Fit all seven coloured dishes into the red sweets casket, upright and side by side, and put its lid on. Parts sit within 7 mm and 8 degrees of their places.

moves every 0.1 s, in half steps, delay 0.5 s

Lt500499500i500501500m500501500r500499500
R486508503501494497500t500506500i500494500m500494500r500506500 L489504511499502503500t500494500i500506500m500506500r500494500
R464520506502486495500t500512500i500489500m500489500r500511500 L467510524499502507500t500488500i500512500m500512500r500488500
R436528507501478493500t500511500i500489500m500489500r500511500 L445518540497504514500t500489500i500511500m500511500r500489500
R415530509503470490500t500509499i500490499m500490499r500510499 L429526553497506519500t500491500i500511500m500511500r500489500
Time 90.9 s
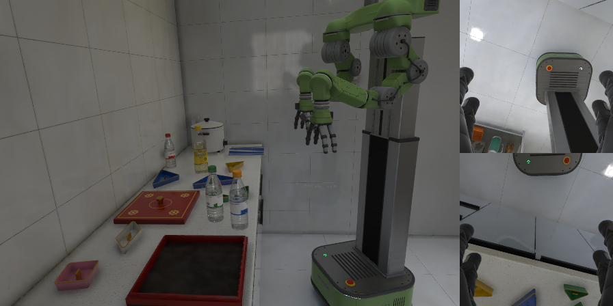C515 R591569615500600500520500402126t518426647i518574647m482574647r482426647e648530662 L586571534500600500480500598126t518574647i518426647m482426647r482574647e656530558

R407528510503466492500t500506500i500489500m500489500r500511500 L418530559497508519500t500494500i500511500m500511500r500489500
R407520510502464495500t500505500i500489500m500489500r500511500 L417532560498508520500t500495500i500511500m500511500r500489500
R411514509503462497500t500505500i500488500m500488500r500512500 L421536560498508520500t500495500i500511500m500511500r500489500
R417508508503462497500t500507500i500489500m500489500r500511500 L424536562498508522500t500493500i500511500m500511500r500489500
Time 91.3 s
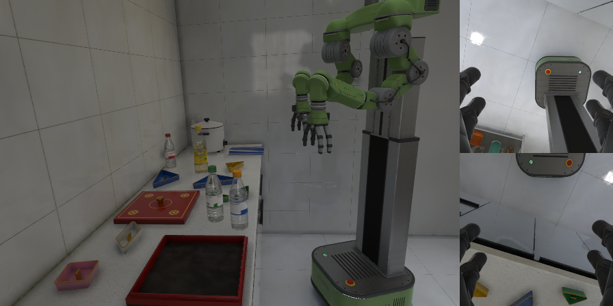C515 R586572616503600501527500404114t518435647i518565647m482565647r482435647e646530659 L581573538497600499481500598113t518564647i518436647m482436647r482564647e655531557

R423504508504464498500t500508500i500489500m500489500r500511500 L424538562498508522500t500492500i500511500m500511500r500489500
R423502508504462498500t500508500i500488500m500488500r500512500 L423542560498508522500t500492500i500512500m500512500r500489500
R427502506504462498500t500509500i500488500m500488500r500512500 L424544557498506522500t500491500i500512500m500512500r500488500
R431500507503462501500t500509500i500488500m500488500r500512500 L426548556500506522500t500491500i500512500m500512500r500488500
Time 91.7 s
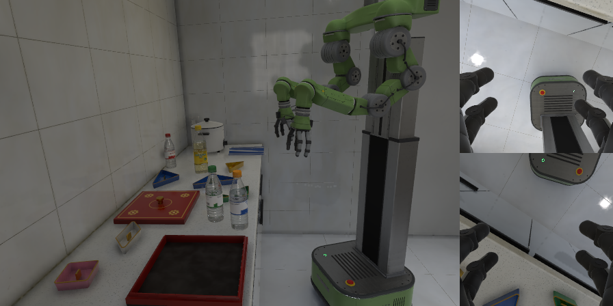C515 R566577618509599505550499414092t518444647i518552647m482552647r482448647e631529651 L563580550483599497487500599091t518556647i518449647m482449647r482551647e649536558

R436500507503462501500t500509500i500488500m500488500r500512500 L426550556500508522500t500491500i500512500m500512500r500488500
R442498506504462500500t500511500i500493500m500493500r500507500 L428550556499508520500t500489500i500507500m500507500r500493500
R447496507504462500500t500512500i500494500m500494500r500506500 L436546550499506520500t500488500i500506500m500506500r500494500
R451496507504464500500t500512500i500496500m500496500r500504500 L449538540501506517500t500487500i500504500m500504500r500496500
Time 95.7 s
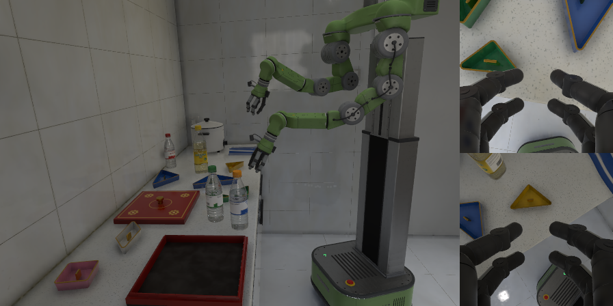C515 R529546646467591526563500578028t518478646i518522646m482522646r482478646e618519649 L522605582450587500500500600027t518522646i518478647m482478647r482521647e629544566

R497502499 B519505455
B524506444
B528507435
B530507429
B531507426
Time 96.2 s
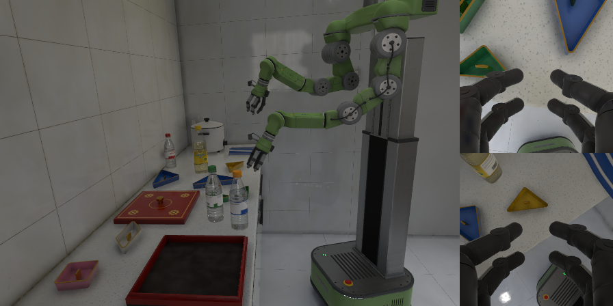C515 R529545650468591528566501575028t518478646i518522646m482522646r482478646e617519650 L519605587450586502504500600027t518522646i518478647m482478647r482521647e626544566

B532507425
B531507426
B529507430
B527506437
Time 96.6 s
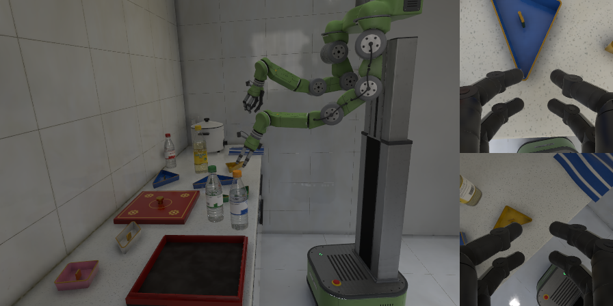C515 R527546670473591533578500563028t518478646i518522646m482522646r482478646e615519654 L506605609451587511521500598027t518522646i518478647m482478647r482521647e610544570

B524506445
B518505456
B513503468
B508502482
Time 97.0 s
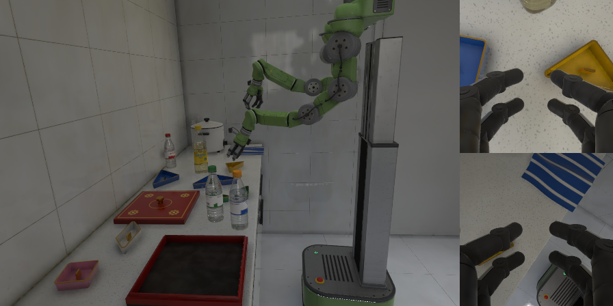C515 R530546695481591538590500544028t518478646i518522646m482522646r482478646e613519660 L497605641455587521542500591027t518522646i518478647m482478647r482521647e589544580

hold
hold
hold
hold
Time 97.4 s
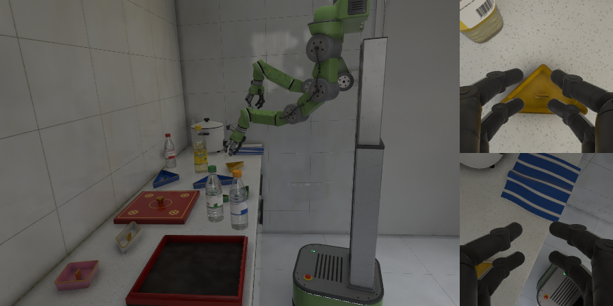C515 R536546712487591540595500530028t518478646i518522646m482522646r482478646e612519665 L495606663459587528556500583027t518522646i518478647m482478647r482521647e576544589

hold
hold
hold
hold
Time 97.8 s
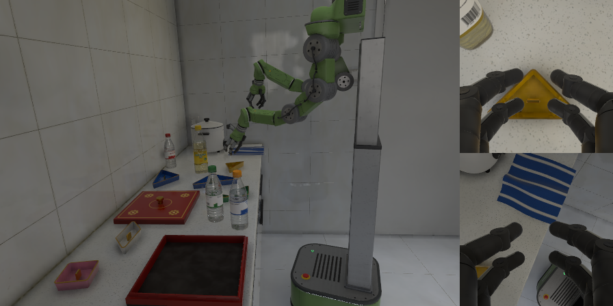C515 R537546714488591540596500528028t518478646i518522646m482522646r482478646e612519666 L495605666459587529557500582027t518522646i518478647m482478647r482521647e573544591

hold
L504524494500498500500
L503550492
L501562493500498500500
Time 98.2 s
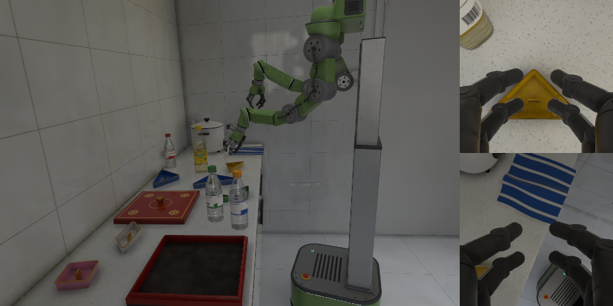C515 R537546714488591540596500528028t518478646i518522646m482522646r482478646e612519666 L495606666459587529557500582027t518522646i518478647m482478647r482521647e573544592

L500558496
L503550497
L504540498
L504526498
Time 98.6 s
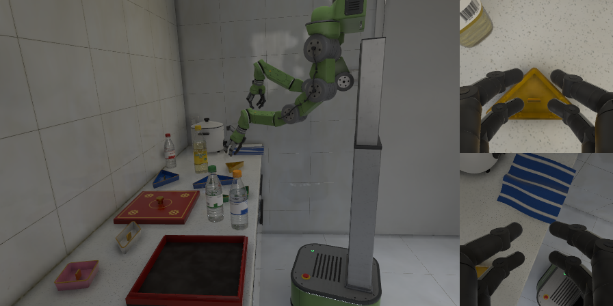C515 R537546714488591541596500528028t518478646i518522646m482522646r482478646e612519666 L495609665459587528557500582027t518522646i518478647m482478647r482521647e573545592

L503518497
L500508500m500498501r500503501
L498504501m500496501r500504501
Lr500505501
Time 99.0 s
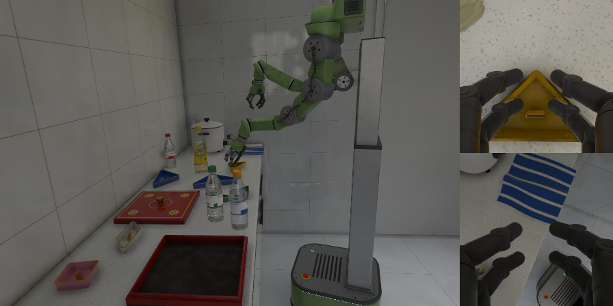C515 R537546714488591540596500528028t518478646i518522646m482522646r482478646e612519666 L495621665459587528556500583027t518522646i518478647m482479646r482521646e572546593

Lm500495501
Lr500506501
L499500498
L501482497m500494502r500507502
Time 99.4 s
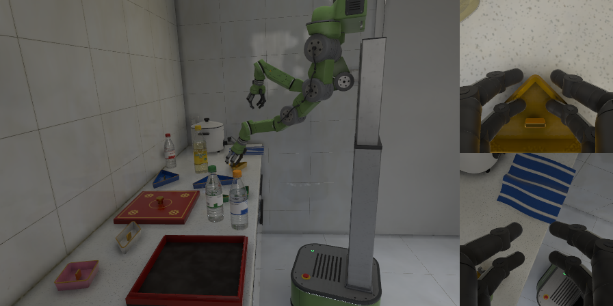C515 R538546714488591541596500528028t518478646i518522646m482522646r482478646e612519666 L495624665459587528556500583027t518522646i518478647m482481646r482519646e571547593

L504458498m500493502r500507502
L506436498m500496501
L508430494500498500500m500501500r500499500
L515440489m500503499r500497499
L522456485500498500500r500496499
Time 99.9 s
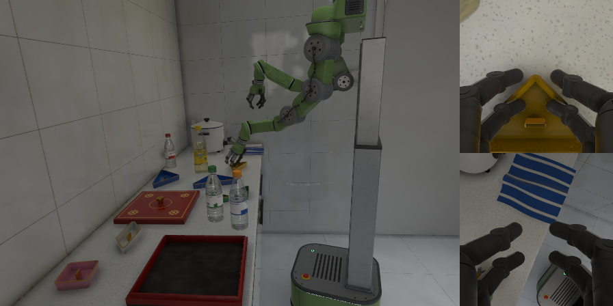C515 R537546714488591541596500528028t518478646i518522646m482522646r482478646e612519666 L495624665459587528556500583027t518522646i518478647m482481646r482519646e571547593

L520474485
L513484490500498500500
L507492495
hold
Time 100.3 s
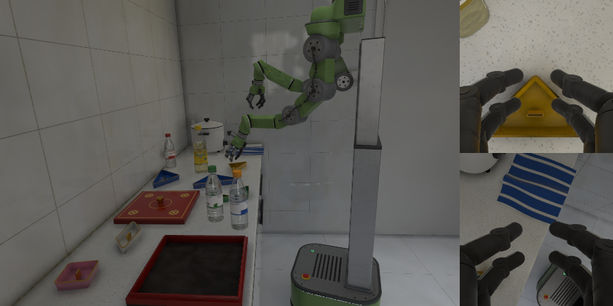C515 R537546714488591540596500528028t518478646i518522646m482522646r482478646e612519666 L496613664459587528556500583028t518522646i518478647m482475648r482526648e574546591

hold
hold
L502522499
L500548500
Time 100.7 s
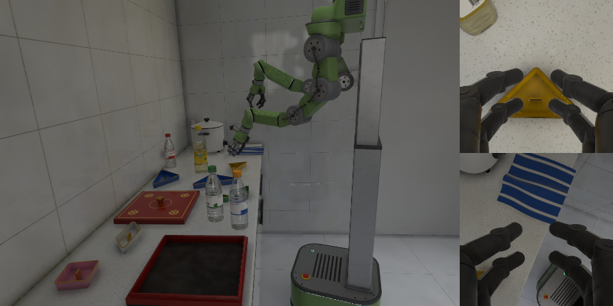C515 R537546714488591541596500528028t518478646i518522646m482522646r482478646e612519666 L500606662458586528555500584028t518522646i518478647m482478647r482522647e578546587

L500558500
L500556500
L502550499
L502538499
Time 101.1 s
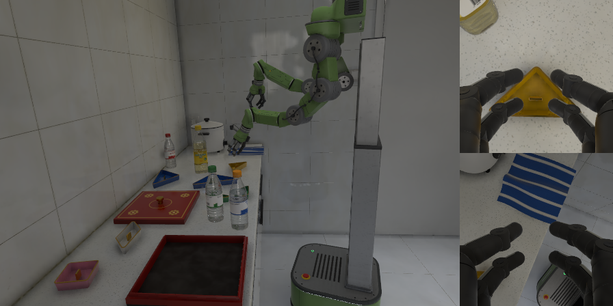C515 R537546714488591540596500528028t518478646i518522646m482522646r482478646e612519666 L500606661458587527554500584028t518522646i518478647m482478647r482522647e578546587

L503526497
L503518497
hold
hold
